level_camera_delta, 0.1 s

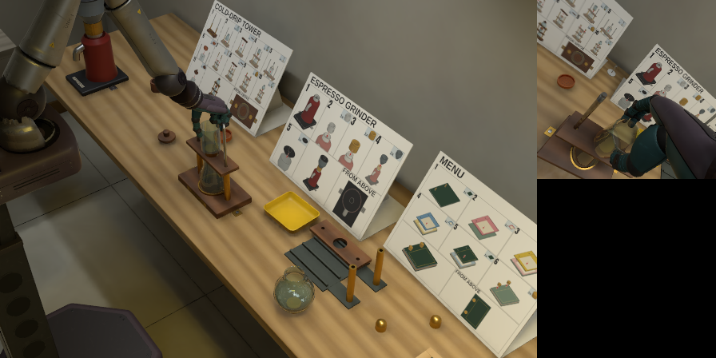R -158 1152 1537, -1 100 0, 81 0 59, 49, tips 16 13 124, 24 78 125, 7 78 125, -10 43 56, -22 42 51. Base. Camera 1377, 0 65 76, 100 0 0

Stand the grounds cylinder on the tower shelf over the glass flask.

R501515500500500500486t501518497i499491499m500491498r500500500l500500500 B500500500
